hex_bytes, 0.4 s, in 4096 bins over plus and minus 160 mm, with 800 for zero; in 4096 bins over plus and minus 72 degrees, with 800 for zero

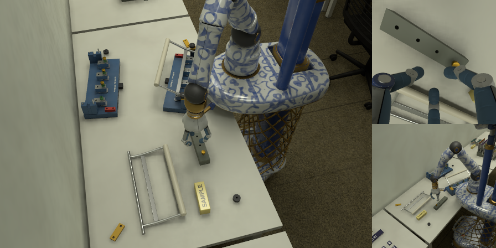R 29 1061 771, 0 100 0, 28 0 -96, 36, tips 0 -26 147, 23 13 146, -22 13 146. Base. Camera 1158, 0 78 62, 100 0 0

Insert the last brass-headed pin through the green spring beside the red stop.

92F9A58BF7FB80A7A7BF5800800800800800800800800800800800800
